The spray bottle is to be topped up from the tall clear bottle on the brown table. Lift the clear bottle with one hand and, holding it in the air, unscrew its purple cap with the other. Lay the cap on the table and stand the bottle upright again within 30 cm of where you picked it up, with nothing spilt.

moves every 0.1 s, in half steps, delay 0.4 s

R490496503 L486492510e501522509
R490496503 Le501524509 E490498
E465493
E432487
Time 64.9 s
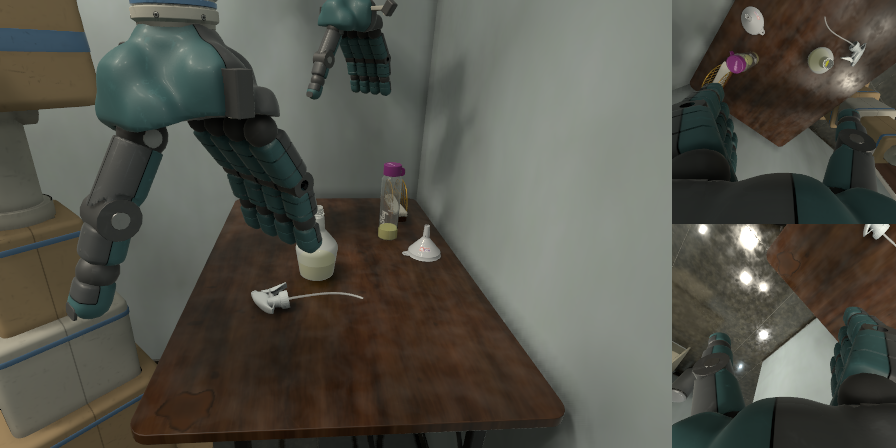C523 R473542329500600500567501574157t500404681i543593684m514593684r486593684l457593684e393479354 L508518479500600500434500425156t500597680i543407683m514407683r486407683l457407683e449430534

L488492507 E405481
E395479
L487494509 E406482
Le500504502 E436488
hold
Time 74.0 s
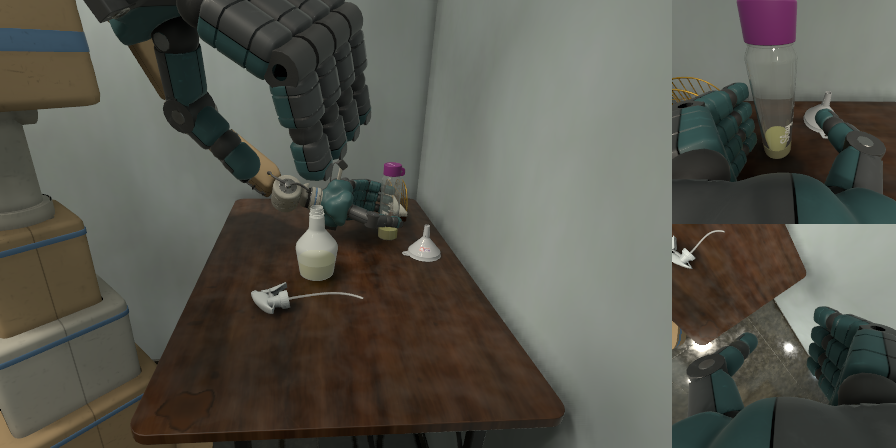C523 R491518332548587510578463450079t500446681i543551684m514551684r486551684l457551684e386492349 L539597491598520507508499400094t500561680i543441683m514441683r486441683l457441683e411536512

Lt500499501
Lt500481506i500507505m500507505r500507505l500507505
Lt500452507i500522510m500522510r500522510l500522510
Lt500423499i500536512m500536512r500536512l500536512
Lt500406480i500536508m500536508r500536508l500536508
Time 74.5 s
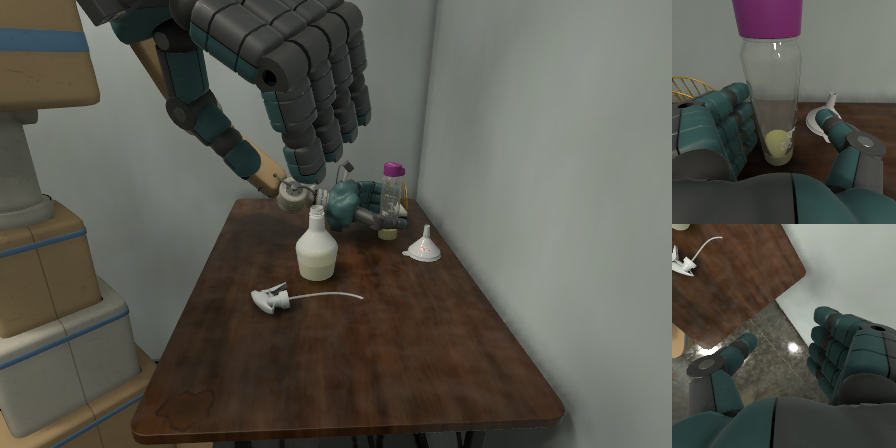C523 R490518332548587510576465446079t500446681i543551684m514551684r486551684l457551684e386492349 L541598492598520508508499400095t500562680i543441683m514441683r486441683l457441683e413536510

Lt500421473i500525503m500525503r500525503l500525503
L496496501t500432472i500524499m500524499r500524499l500524499
Lt500421460i500527499m500527499r500527499l500527499
Lt500417456i500532498m500532498r500532498l500532498
Lt500415451i500536498m500536498r500536498l500536498
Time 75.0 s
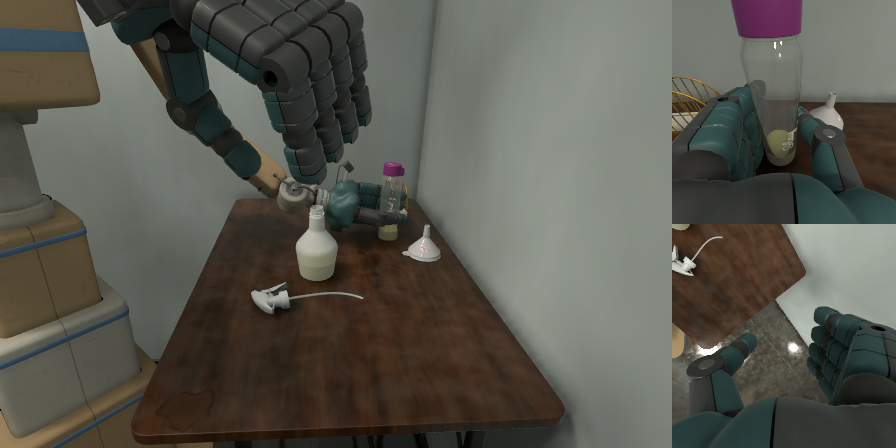C523 R491518332548587510576465446079t500446681i543551684m514551684r486551684l457551684e386492349 L542598492598520508508500400036t500522691i543460697m514460697r486460697l457460697e413536510

Lt500416452i500543497m500543497r500543497l500543497
R496496501502504500500 L496488501t500416450i500549496m500549496r500549496l500549496
R496496501504508501500 L498478500t500417451i500553495m500553495r500553495l500553495
R496496501509514502500 L498460492500502500500t500415449i500557493m500557493r500557493l500557493
R494496499511518502500 L495446481500506498500t500415450i500561491m500561491r500561491l500560491
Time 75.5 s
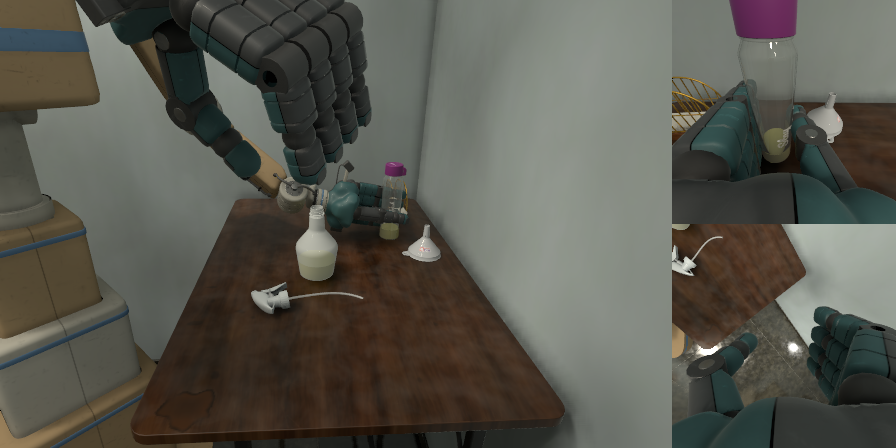C523 R491518332548587510576465446079t500446681i543551684m514551684r486551684l457551684e386491349 L542598492598520508508499400045t500519693i543448697m514447697r486448697l457448697e413536510

R494498499513522501500 L491434463498512499500t500414447i500564490m500564490r500564490l500564490
R494498499513526503500 L489426445496516499500t500414448i500568488m500568488r500568488l500568488
R496496499515528503500 L489424431493520498500t500412446i500571486m500571486r500571486l500571486
R496496501515528503500 L491426422493524496500t500410446i500570484m500570484r500570484l500570484
R496498501515526503500 L496428417493524496500t500407443i500569484m500569484r500569484l500569484
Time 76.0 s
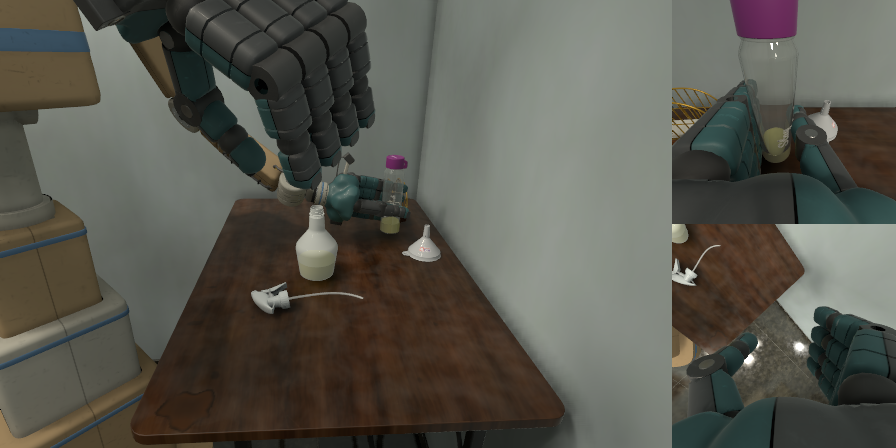C523 R491518332548587511571469437079t500446681i543551684m514551684r486551684l457551684e386491349 L541592490598521506506499400045t500520693i543449697m514449697r486449697l457449697e411534515

R496496501515526503500 L501430411492524494500t500406444i500568483m500569483r500569483l500568483
R496496499515528503500 L503436411492520492500t500404442i500568482m500569482r500569482l500568482
R496496501515528504500 L502440409493518489500t500403443i500568481m500568481r500568481l500568481
R496496501515526504500 L501444405495518489500t500402440i500568481m500568481r500568481l500568481
R496496501513526503500 L502448405495516489500t500401441
